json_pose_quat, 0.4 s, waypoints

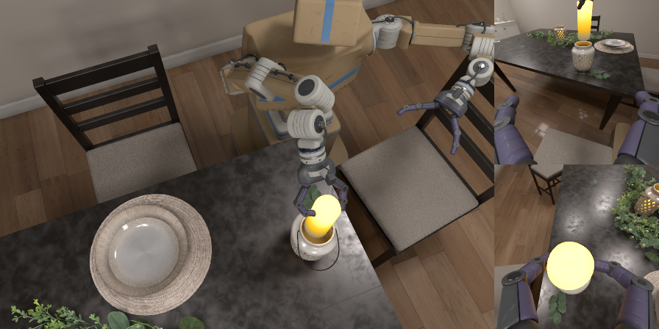R 621 -247 317, 69 0 -72, 1 -100 0, 58, tips 0 -45 146, 0 29 131. L 482 161 215, 39 -84 -38, -91 -42 0, 126, tips 0 94 133, 0 -94 134. Camera 845 -533 1294, -38 14 -91, 35 94 0
{"right": {"position": [0.621, -0.247, 0.317], "rotation": [0.000, 0.928, 0.003, 0.372], "gripper": 0.058, "thumb": [0.000, -0.045, 0.146], "index": [0.000, 0.029, 0.131]}, "left": {"position": [0.482, 0.161, 0.215], "rotation": [0.300, 0.699, -0.447, 0.471], "gripper": 0.126, "thumb": [0.000, 0.094, 0.133], "index": [0.000, -0.094, 0.134]}}

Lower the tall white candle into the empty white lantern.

{"right": {"position": [0.621, -0.248, 0.317], "gripper": 0.043, "thumb": [0.000, -0.025, 0.144], "index": [0.000, 0.012, 0.125]}, "left": {"position": [0.483, 0.156, 0.217], "thumb": [0.000, 0.088, 0.136], "index": [0.000, -0.083, 0.139]}}
